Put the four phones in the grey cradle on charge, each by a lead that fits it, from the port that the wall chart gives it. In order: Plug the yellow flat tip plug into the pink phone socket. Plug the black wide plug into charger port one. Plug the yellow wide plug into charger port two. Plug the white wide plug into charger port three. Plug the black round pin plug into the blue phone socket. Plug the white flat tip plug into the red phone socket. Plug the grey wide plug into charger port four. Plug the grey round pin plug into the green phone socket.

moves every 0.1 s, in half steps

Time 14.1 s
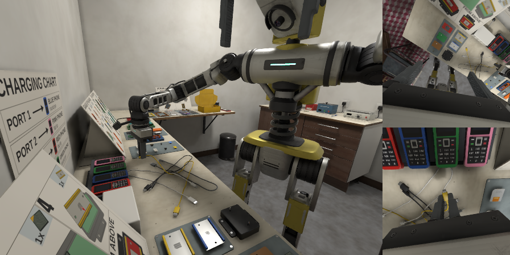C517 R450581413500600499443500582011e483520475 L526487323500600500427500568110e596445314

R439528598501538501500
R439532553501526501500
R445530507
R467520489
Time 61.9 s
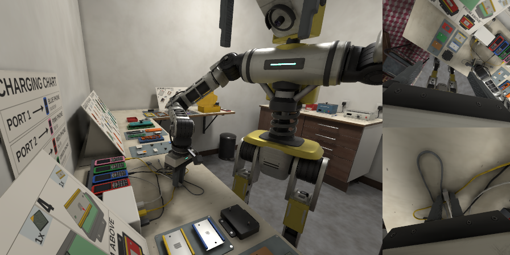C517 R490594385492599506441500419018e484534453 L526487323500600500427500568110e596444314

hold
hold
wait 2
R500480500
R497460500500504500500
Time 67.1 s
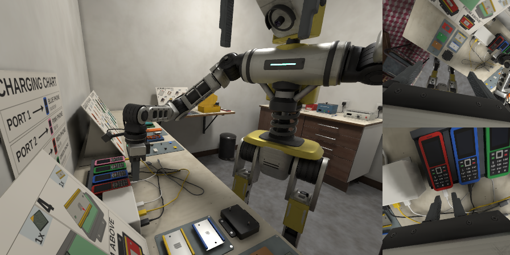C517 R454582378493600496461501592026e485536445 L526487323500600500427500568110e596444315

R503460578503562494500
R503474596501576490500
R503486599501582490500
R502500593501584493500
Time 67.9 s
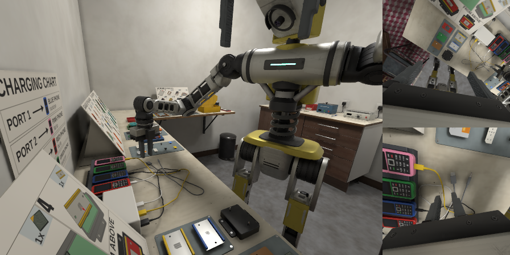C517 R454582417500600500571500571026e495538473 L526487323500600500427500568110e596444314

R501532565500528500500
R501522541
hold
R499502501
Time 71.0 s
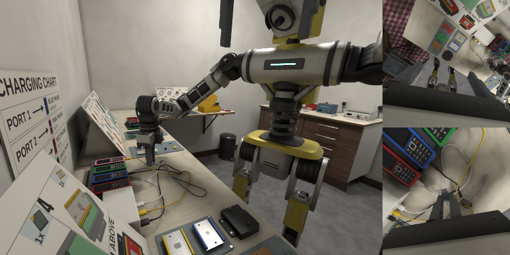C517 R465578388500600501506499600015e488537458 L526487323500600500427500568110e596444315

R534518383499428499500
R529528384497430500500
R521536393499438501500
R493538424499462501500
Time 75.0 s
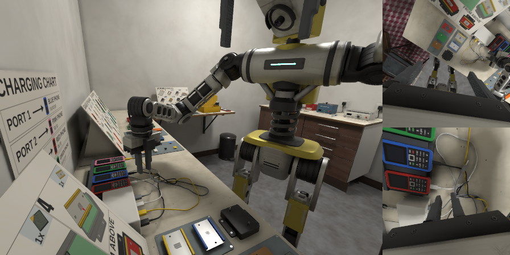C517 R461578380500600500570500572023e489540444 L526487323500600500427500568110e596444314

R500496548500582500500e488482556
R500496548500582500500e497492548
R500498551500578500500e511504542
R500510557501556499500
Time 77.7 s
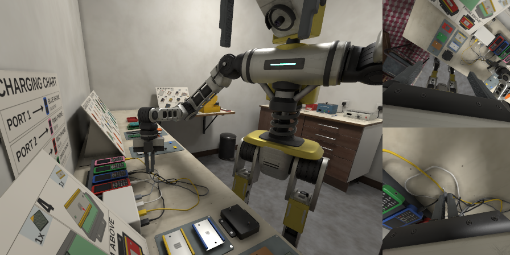C517 R462588397503598482599500517007e496541469 L526487323500600500427500568110e596444314

R494468510504462501500
R491486516507436501500
R487496521506424503500
R487500523506422503500
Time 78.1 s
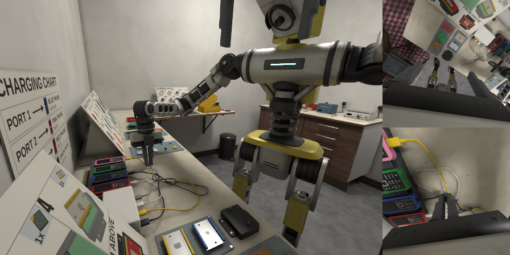C517 R460584400507599488583500555007e491536469 L525487323500600500427500568110e596444314

R484500524506420505500
R483500522505420507500
R484500521503420505500
R486500522503418505500
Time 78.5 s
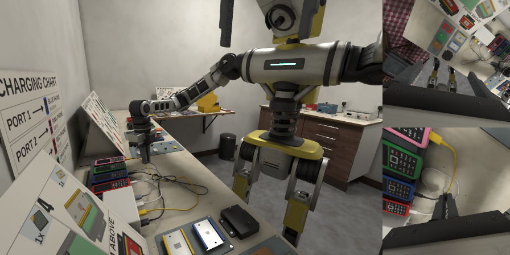C517 R456584405507600497538500593007e487531470 L526487323500600500427500568110e596444314

R483498522502418507500
R483500519500420508500
R481502518500420508500
R477506514499426507500
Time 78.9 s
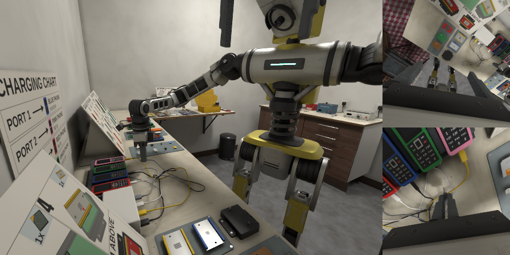C517 R453584410502600501477500597007e485526473 L526487323500600500427500568110e596444314

R463518499499452504500
R457526485499480501500
R468520485
R487508494
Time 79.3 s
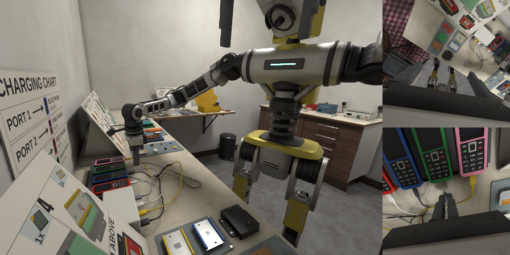C517 R445588408501600500456500590007e484527468 L525487323500600500427500568110e596444314

hold
hold
hold
R494500497
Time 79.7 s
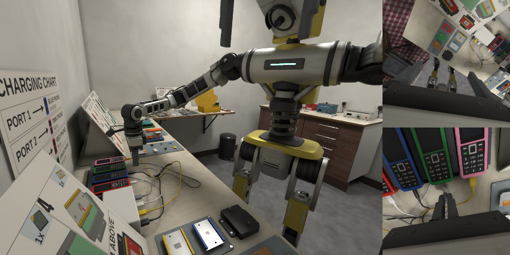C517 R445588408500600500457500590007e484527468 L526487323500600500427500568110e596444314

R490500496
R487500494
R487500494
hold
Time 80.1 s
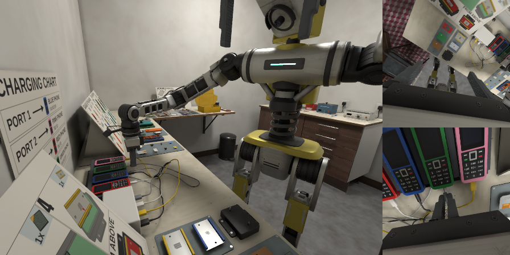C517 R442588407500600500457500590007e483528466 L526487323500600500427500568110e596444314

hold
R499500499
hold
hold
R494502497
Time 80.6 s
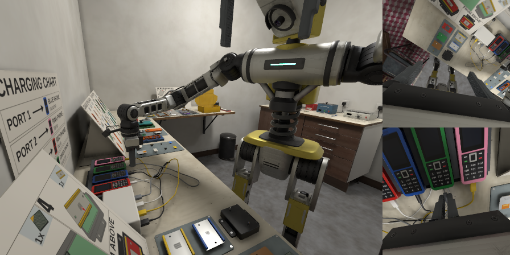C517 R442588406500600500457500590007e483528465 L526487323500600500427500568110e596444314

R488502495
R483502492
R481502491
R481502491
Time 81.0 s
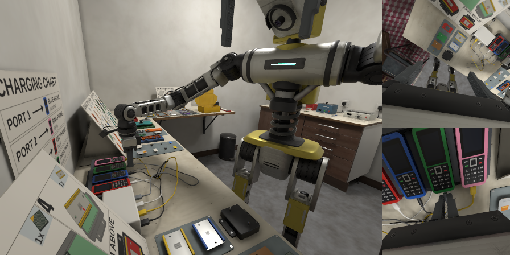C517 R440588406501600501457500590007e482528463 L526487323500600500427500568110e596444314

R478502491
R483502492
hold
R494502497
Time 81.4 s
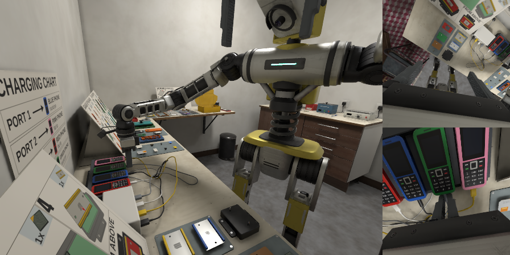C517 R439588405502600501456500590007e482528461 L526487323500600500427500568110e596444314

R501502501
R503500503
hold
hold
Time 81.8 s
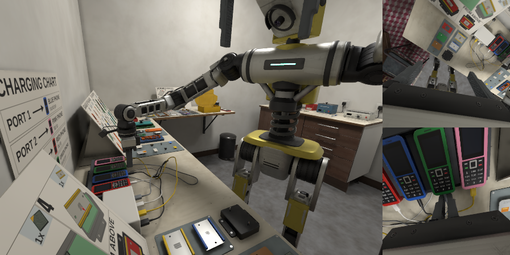C517 R439588405500600500457500590007e482528463 L526487323500600500427500568110e596444314

hold
R500500500500500500518
hold
hold
hold
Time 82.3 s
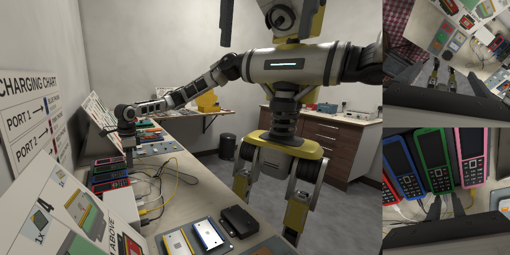C517 R439588405500600500457500590025e482528463 L526487323500600500427500568110e596444314

R500496500
R500476500
R506448500
R528416498
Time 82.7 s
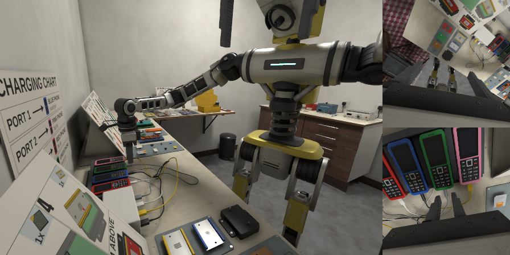C517 R441580405500600500457500590025e482526464 L525487323500600500427500568110e596444314

R551394500
R557402500e492464530
R548426500
R528458501
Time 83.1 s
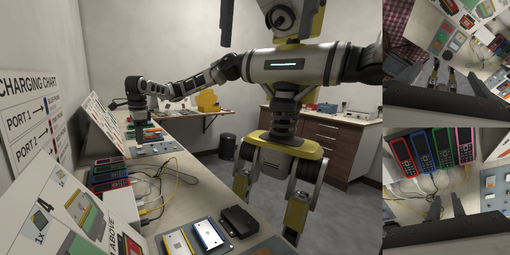C517 R451561405499600500457500590025e480519470 L526487323500600500427500568110e596445315

R510484501
hold
R501500499
hold
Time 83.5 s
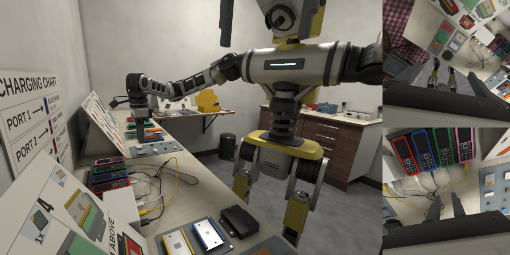C517 R452560405500600500457500590025e480519471 L526487323500600500427500568110e596445315

R500500500
hold
hold
hold
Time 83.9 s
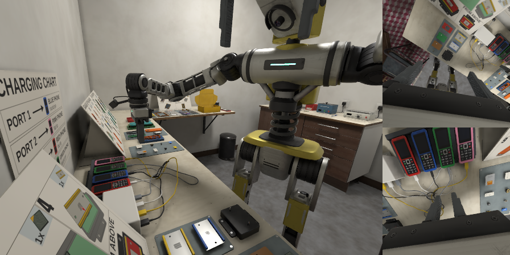C517 R452560405500600500457500590025e480519471 L526487323500600500427500568110e596445315

hold
hold
hold
hold
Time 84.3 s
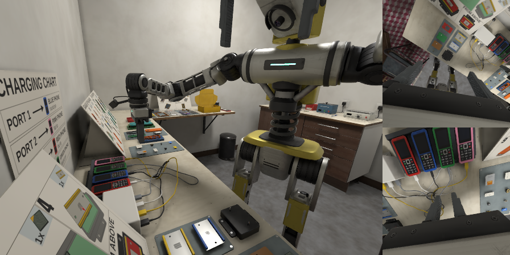C517 R452560405500600500457500590025e480519471 L526487323500600500427500568110e596445315

done
